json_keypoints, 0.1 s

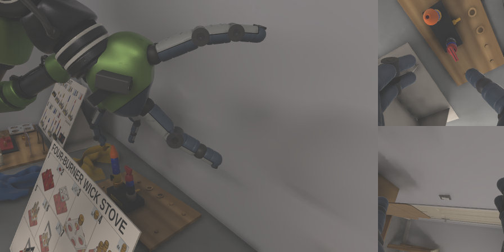R 650 -272 471, 97 -8 -24, 24 -2 97, 126, tips 0 -75 146, 12 74 147, -12 74 147. L 435 160 235, -1 -1 -100, 100 5 -1, 60, tips 0 39 145, 12 -38 147, -12 -38 146. Base. Camera 589 -571 562, 6 93 -37, 100 -6 0
{"right": {"points": [534.3, -261.5, 499.4, 633.2, -270.5, 400.0, 667.7, -272.8, 541.9], "thumb": [0.0, -74.9, 145.6], "index": [11.5, 73.7, 146.7], "middle": [-11.5, 73.7, 146.7]}, "left": {"points": [437.2, 161.2, 354.9, 475.2, 161.6, 234.4, 395.8, 158.0, 235.5], "thumb": [0.0, 38.8, 145.0], "index": [11.5, -37.8, 146.7], "middle": [-11.5, -37.9, 146.4]}, "base": [0.0, 0.0, 0.000]}

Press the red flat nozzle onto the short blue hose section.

{"right": {"points": [534.5, -261.5, 499.5, 633.3, -270.4, 399.9, 668.0, -272.8, 541.8], "thumb": [0.0, -74.8, 145.6], "index": [11.5, 73.6, 146.8], "middle": [-11.5, 73.6, 146.8]}, "left": {"points": [406.1, 167.0, 410.4, 449.9, 166.2, 291.7, 369.9, 162.5, 289.3], "thumb": [0.0, 39.1, 145.1], "index": [11.5, -38.6, 146.2], "middle": [-11.5, -38.2, 146.4]}, "base": [0.1, -0.1, 0.000]}
